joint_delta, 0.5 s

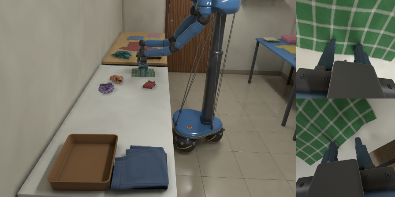R joints -2 29 62 3 -86 -64, 625 -188 58, 9 6 -99, 91 -41 6, 39. L joints -21 35 44 0 -79 -68, 587 25 13, 0 0 -100, -100 -3 0, 42. Torso joints 747. Base. Camera 515 2390 950, 1 -89 -45, -100 -2 2

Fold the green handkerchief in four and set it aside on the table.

R485489523483457367503 L500501496501502500500 B500500500
